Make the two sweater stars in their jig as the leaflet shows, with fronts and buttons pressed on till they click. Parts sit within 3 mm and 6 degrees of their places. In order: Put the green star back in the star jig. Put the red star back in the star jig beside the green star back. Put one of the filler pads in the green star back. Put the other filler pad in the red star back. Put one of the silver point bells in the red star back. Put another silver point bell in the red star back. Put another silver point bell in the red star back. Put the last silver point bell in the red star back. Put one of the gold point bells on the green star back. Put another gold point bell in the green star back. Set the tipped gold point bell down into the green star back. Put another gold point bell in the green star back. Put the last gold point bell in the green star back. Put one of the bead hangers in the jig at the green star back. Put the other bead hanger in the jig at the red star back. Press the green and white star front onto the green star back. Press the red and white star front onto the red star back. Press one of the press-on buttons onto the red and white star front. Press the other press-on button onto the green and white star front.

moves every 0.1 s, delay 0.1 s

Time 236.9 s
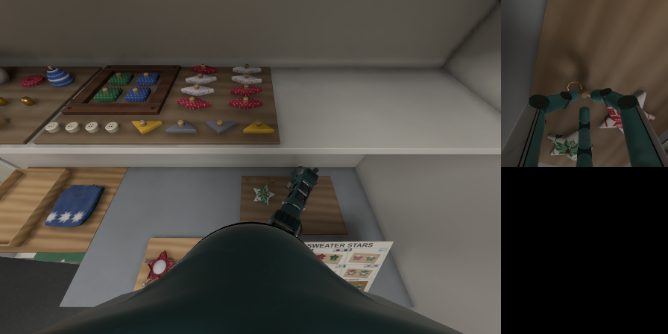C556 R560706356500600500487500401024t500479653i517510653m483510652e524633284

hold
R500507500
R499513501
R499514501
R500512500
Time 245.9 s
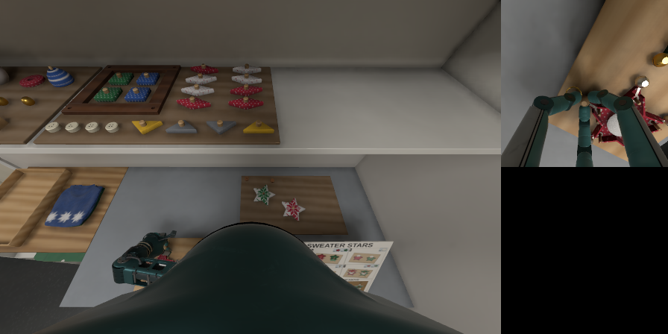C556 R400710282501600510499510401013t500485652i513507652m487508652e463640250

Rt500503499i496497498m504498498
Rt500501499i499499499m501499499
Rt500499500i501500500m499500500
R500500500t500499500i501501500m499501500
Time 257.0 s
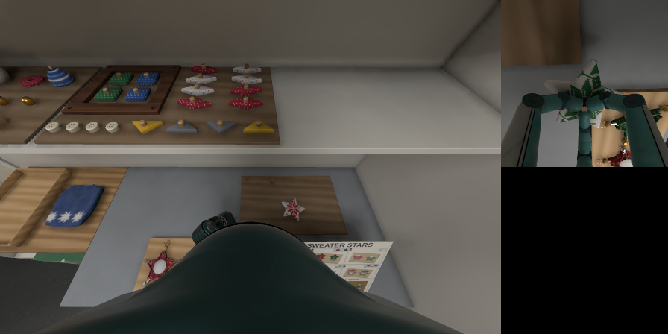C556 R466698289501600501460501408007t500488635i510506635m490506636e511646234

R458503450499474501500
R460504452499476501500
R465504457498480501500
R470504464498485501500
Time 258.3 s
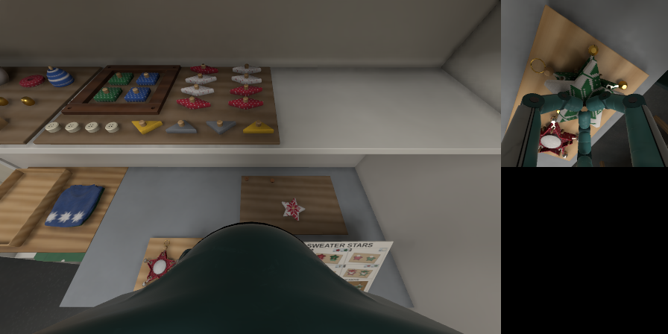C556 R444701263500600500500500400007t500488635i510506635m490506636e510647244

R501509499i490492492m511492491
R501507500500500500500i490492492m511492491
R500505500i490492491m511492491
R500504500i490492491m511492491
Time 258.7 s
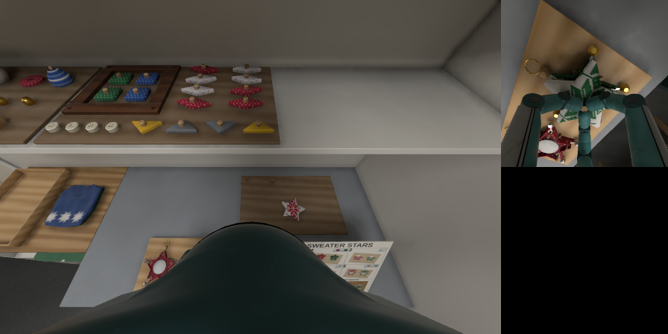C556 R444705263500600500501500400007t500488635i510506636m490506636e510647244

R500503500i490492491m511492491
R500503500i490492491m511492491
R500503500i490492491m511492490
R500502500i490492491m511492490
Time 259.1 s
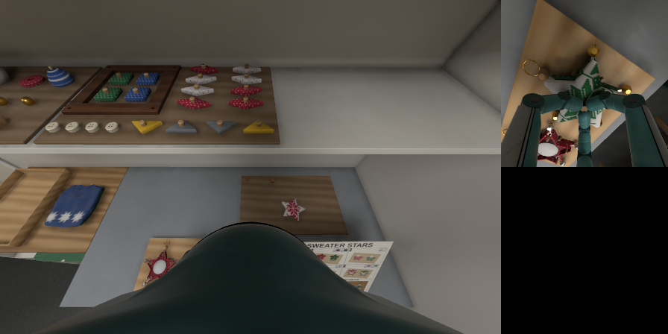C556 R444706263500600500501500400007t500488635i510506636m490506636e510647244

R500502500i490492491m510492491
Ri490492491m510492491
Ri490492491m510492491
Ri490492492m510492491
Ri490492491m510492491
Ri490492491m510492491
R500502500i490492491m510492491
R500504500i490492491m510492491
R500507500i490492491m510492491
R500509500i490492492m510492491
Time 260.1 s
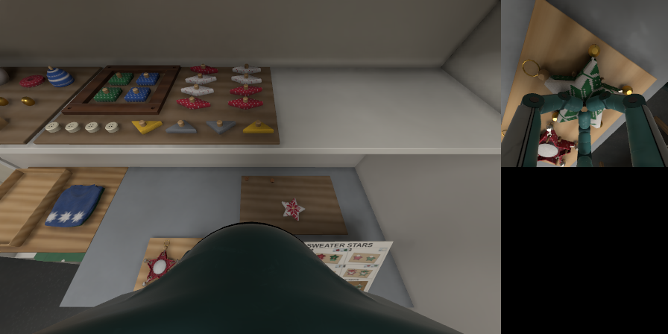C556 R444707263499600500501500400007t500488635i510506635m490506635e510647244

R500512500i490492492m510492492
R500513500
R500513500
R500513500
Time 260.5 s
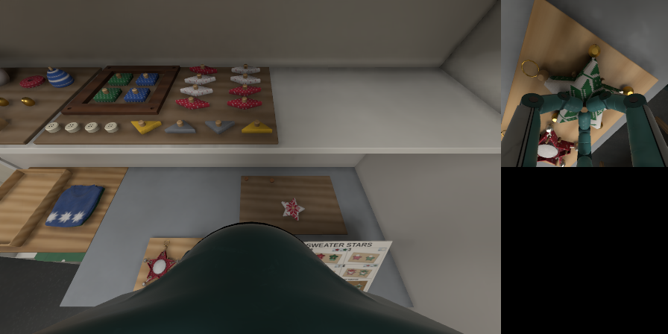C556 R443707263499600500501500400008t500488633i510506634m489506634e509647245

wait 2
R500506500t500504499i494497497m506497497
R500500500t500500501i499500500m501500500
R500499500t500499500i501500500m499500500
Rt500498500i502501500m499501500
Rt500497499i502501499m498501499
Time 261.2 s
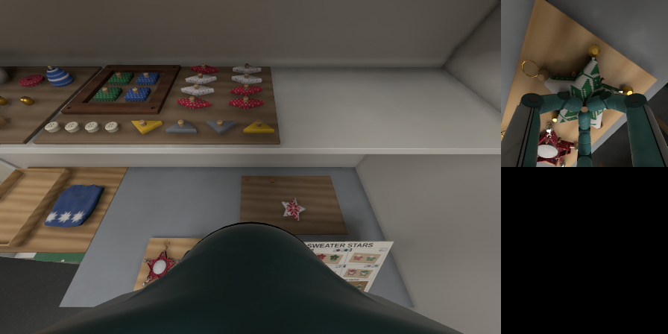C556 R445707263500600500501500400010t500486634i512507635m488507635e511647244

Ri502501499m498501499
Rt500498500
Rt500498501i502501501m498501501
Rt500498502i502501502m497502502
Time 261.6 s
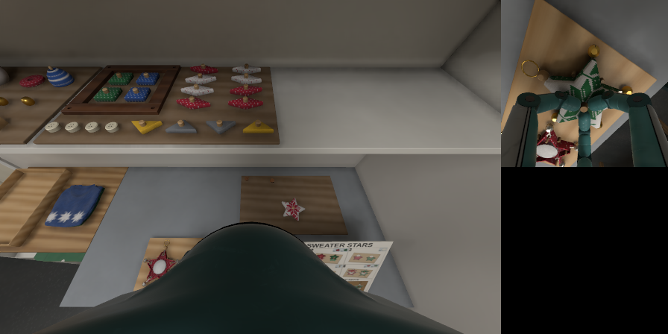C556 R444707263500600500501500400014t500484634i513508634m487508634e510647244

Rt500498502i502501502
R500499500t500498502i502501502m498501502
R500495500e499494500
R500487500e499486500
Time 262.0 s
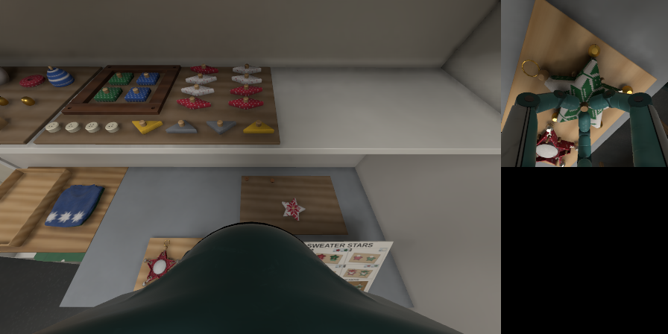C556 R444707263500600500501500400020t500482636i516509636m484509636e510646244

R500480500e499480500
R500477500e499479500
R500480500e499479500
R500487500e499484500
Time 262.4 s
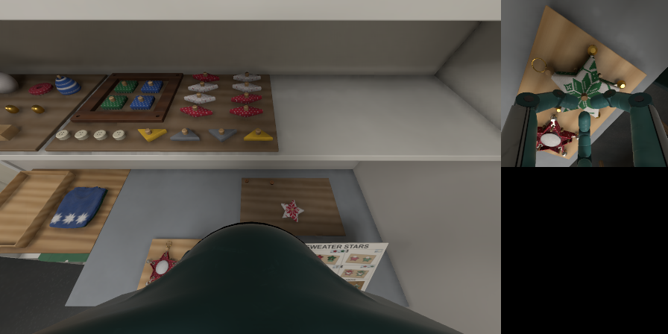C556 R444706263500600500500500400021t500481636i516509636m484509636e510645244

R500495500
hold
hold
hold
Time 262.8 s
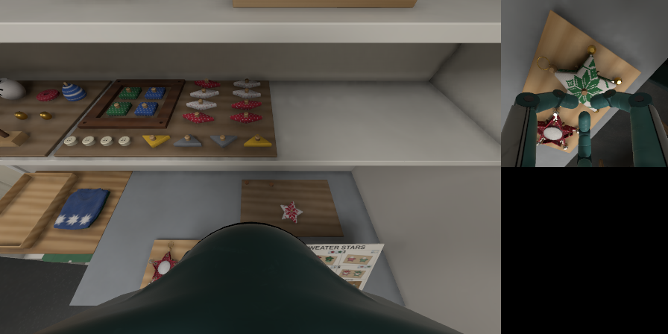C556 R444707263500600500501500400021t500481636i516509636m484509636e510647244

R507497506500505500500
R515495515500511500500
R527496527500521500500
R538497536500530500500
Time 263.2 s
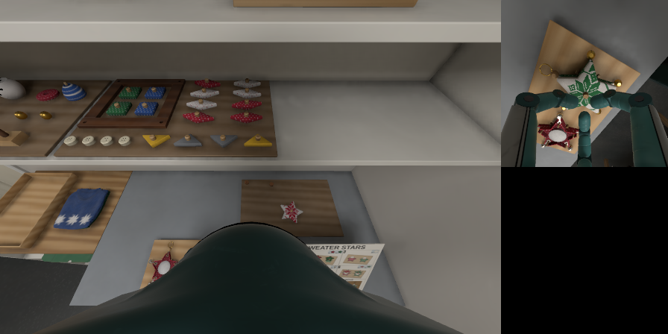C556 R449706267500600499489499401021t500481636i516509636m484509636e513646242

R543498541500535499500
R543499542501537499500
R543499542501538499500
R543499541501539499500
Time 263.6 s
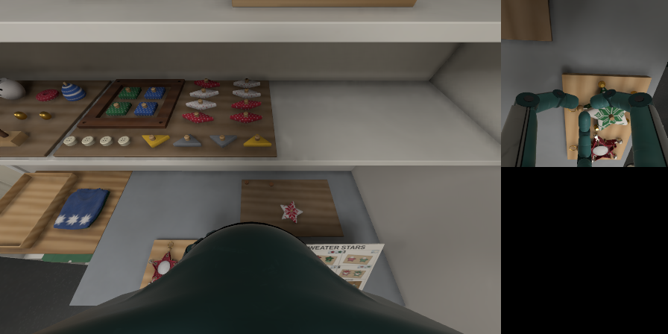C556 R469705286499600499435499424021t500481636i516509636m484509636e511646235

R545500540501539499500
R548500538501538498500
R550500536501537498500
R552500534501536499500
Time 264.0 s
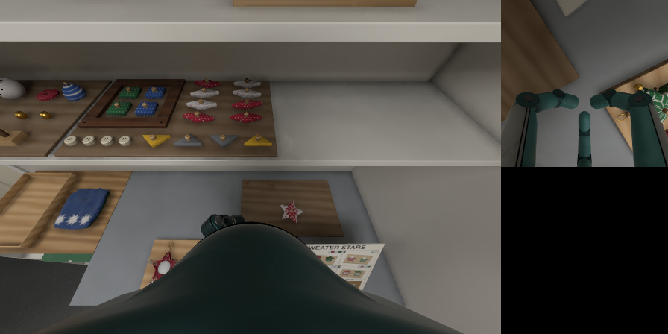C556 R487705300499600499407499464021t500481636i516509636m484509636e501647238

R555500533501534499500
R557499531500532498500
R559499528500529498500
R561500526500526499500
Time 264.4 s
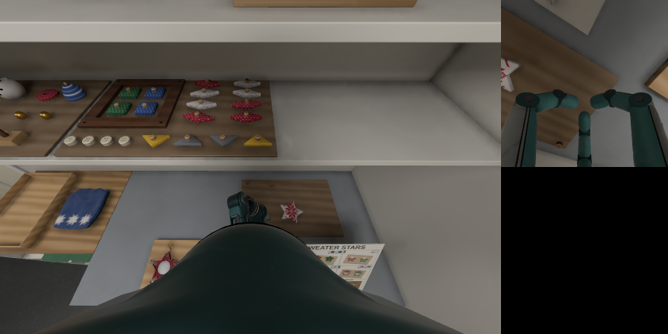C556 R513705315499600500401499517021t500481636i516509636m484509636e498647252

R563501524500523499500
R563502522500519498500
R561507521500514498500
R557512519500511499500
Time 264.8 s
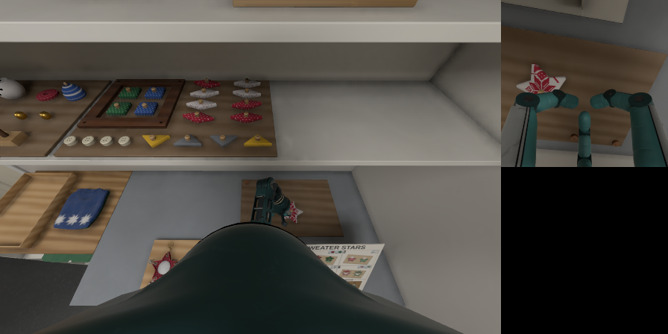C556 R540706324499600499410500544021t500481636i516509636m484509636e505643269

R545518515501507499500
R532522511501504499500
R518521507
R508516504
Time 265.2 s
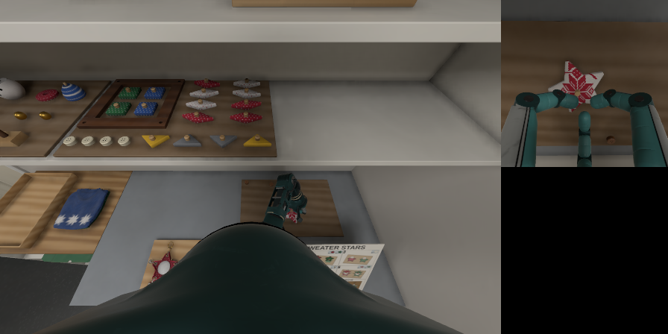C556 R554715329499600500414499551021t500481636i516509636m484509636e514638280

R502510501
R500505500500500499500
R500501501
hold
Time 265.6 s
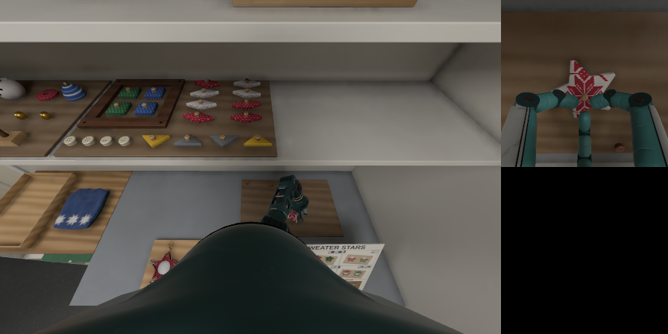C556 R555718329500600500414500551021t500481636i516509636m484509636e515637282

hold
hold
R500507500
R500514500
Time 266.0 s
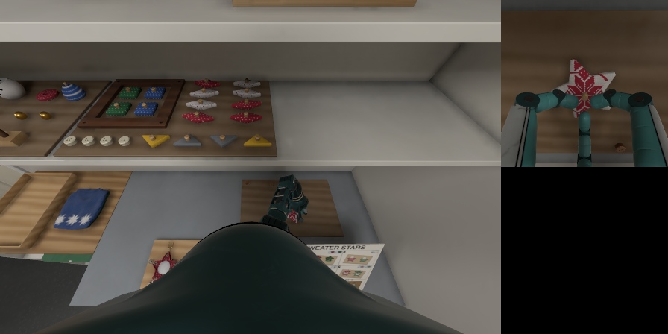C556 R555720329500600500414500551021t500481636i516509636m484509636e515637282

R501515501
R501512501
R500508501
R499505499
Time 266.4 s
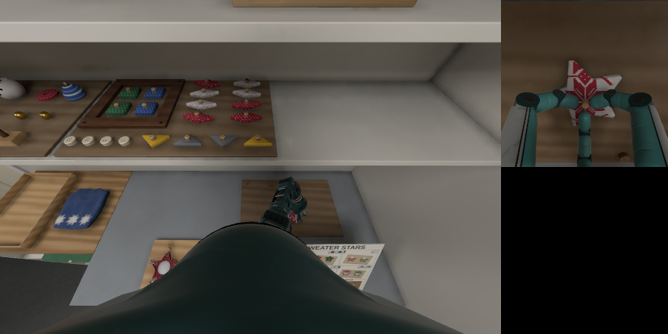C556 R555724329500600500414500551021t500481636i516509636m484509636e517634286

R500502500
Rm499500500
Ri501501500
hold
hold
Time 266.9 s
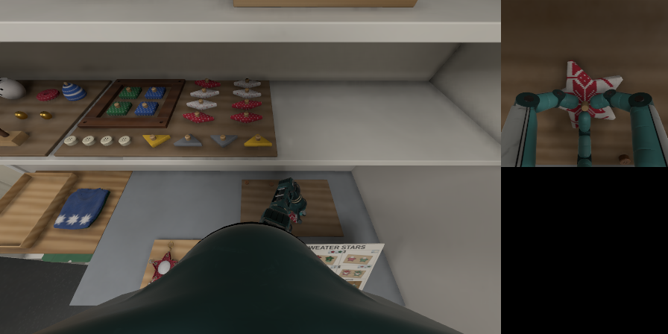C556 R555725329500600500414500551021t500481636i516509636m484509636e517634286

hold
Rt500505500i496498500m504498500
hold
Rm504498500
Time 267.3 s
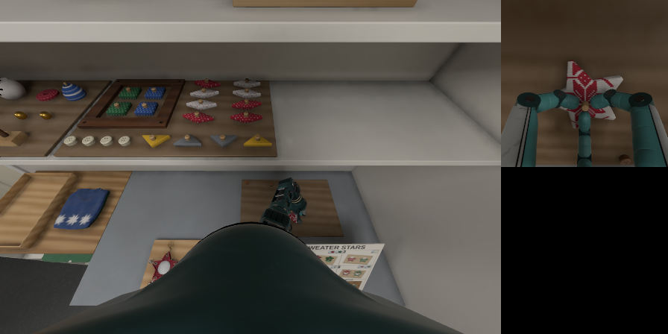C556 R555725329500600500414500551015t500485636i514508636m486508636e517634286

Rt500504500i496498500m504498500
Ri496498501m504498501
Rt500501501i499499501m504498501
Rm500500499
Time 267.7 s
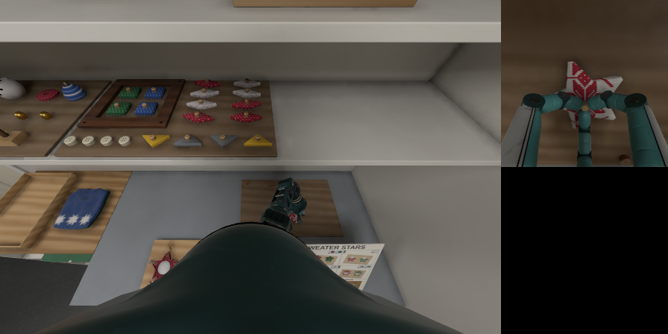C556 R556725330500600500414500551009t500487637i512507637m489506637e517634286

Rt500503497i495497496m505497496
Rt500507494i490494492m509495492
Rt500509493i488493490m512493490
R500499500
R500496500t500508495m511494492
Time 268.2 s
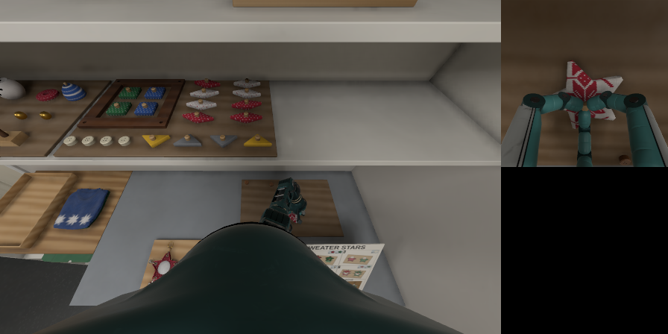C556 R555725329500600500414500551007t500489635i511506635m490506635e517634286

R500492500
R500489500
R500489500
R500491500
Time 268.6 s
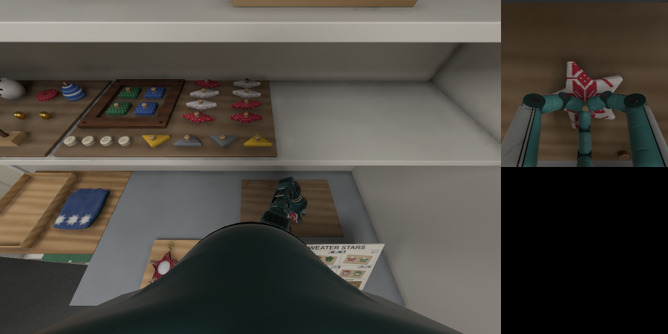C556 R555721329500600500414500551007t500489635i511506635m490506635e516636283

R500494500
hold
hold
hold
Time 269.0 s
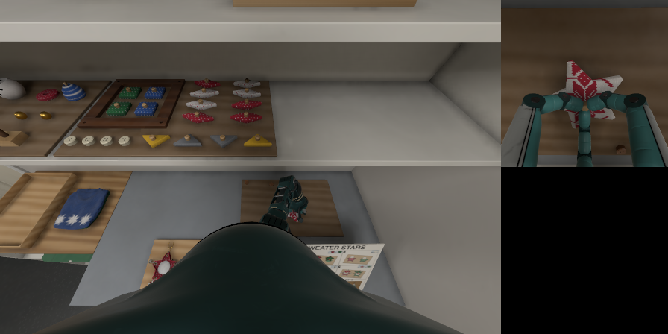C556 R555719329500600500414500551007t500489635i511506635m490506635e515637282

R497492499500499500500
R490484498500497500500
R473479494500493500500
R455478489500489500500
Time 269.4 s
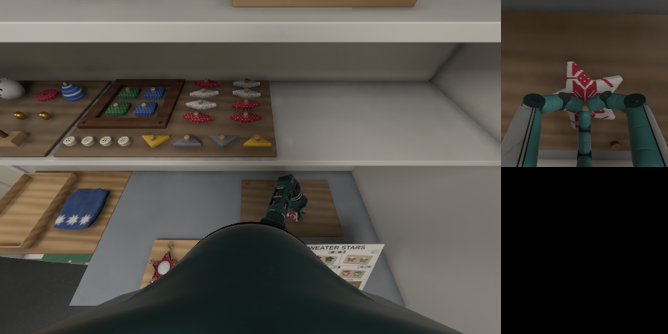C556 R550714328500600500411500546007t500489635i511506635m490506635e510640276

R442483486500486500500
R435489484500485500500
R433494484499484501500
R433497484499483501500
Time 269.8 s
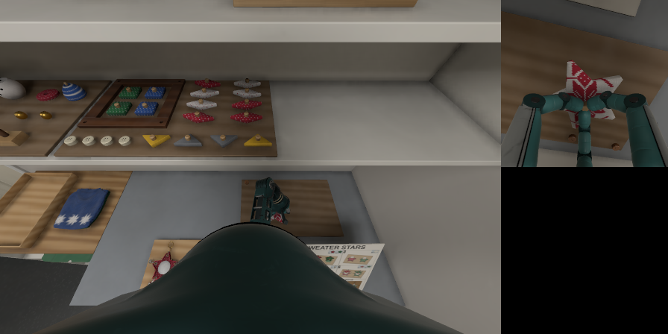C556 R524708322501600500403501526007t500489635i511506635m490506635e500646261

R434500484500481501500
R435501483500481501500
R435501481500481501500
R435500479500480501500
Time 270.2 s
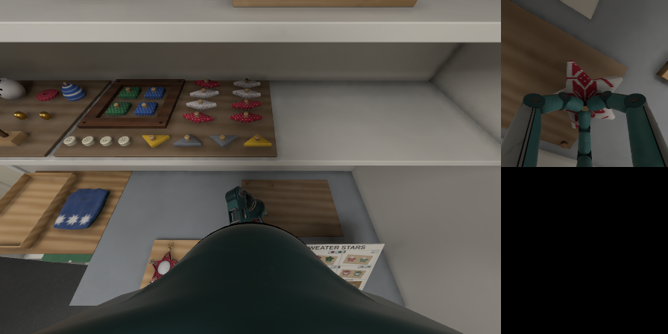C556 R496708315501600500400501499007t500489635i511506635m490506635e496647251

R435500477499480501500
R436501476499480501500
R437501474499479502500
R438501471499479502500
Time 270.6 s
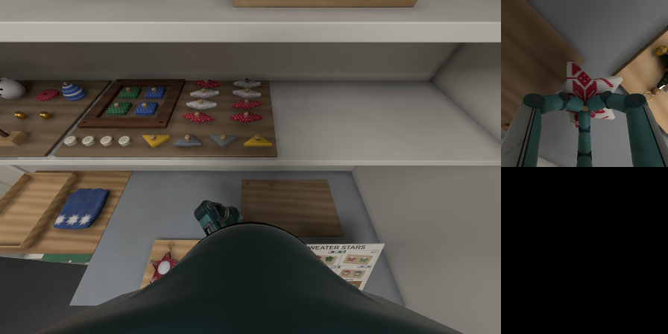C556 R465708303501600500406501465007t500489635i511506635m490506635e494647249

R438501469499480501500
R439501468500481501500
R439500466500481501500
R440500464499481501500
